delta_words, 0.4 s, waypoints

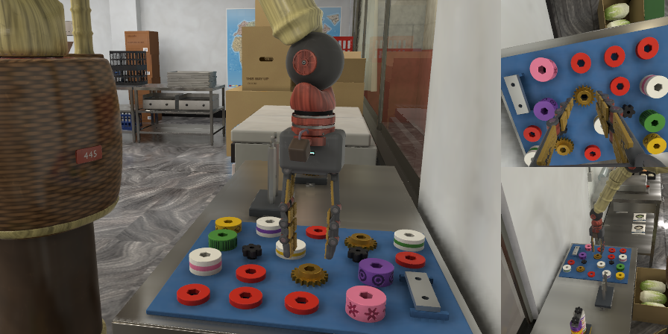R 93 291 658, 1 100 0, -95 1 31, 49. Base. Camera 361, 0 25 97, 100 0 0

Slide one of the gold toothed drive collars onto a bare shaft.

R right 2 down 30 away 1 tipaway 0 B500500500
